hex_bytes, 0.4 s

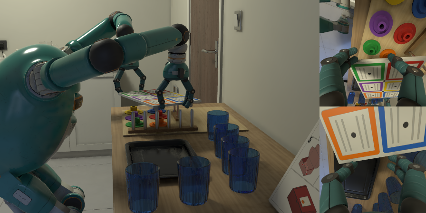R 46 292 1301, -5 99 10, 93 1 38, 70, tips 0 -44 145, 12 43 146, -12 43 146. L -122 295 1580, 9 98 -17, 92 -1 39, 70, tips 0 44 146, 12 -43 147, -12 -43 146. Base. Camera 436, 0 22 97, 100 1 0

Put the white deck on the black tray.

8008008008008008006F58008008008008008008008008008008008008008008007338007FE80E8008008008008008008027FA7F4
